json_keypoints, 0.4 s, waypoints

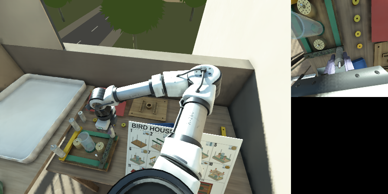R 572 209 125, 0 1 -100, 99 -10 0, 24. Base. Camera 250 7 718, 68 6 -73, 9 -100 0
{"arm": {"points": [571.8, 207.6, 244.7, 550.1, 211.0, 124.7, 594.0, 206.6, 124.7]}, "base": [0.0, 0.0, 0.000]}

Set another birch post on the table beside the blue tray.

{"arm": {"points": [574.0, 201.4, 369.3, 556.2, 204.4, 249.3, 592.2, 200.8, 249.3]}, "base": [0.1, 0.0, 0.000]}
